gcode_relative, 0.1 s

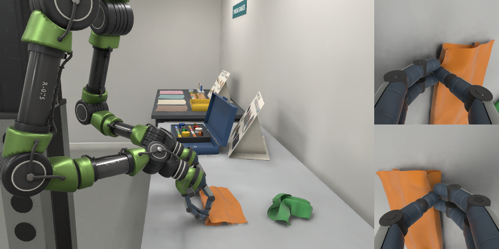R 403 -67 846, 38 3 -93, -92 -9 -38, 0, tips 0 -5 145, 12 5 147, -12 1 146. L 385 113 846, 37 3 -93, 92 10 38, 0, tips 0 5 145, 12 -4 147, -12 -4 147. Base. Camera 355 -984 1351, -1 97 -24, 100 1 1

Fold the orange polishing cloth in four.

T1 G91 G1 X0.1 Y0.6 Z3.3 A-0.4 B0.5 C0.0 S0.0
T2 G91 G1 X0.2 Y0.6 Z3.2 A0.0 B1.0 C0.0 S0.0
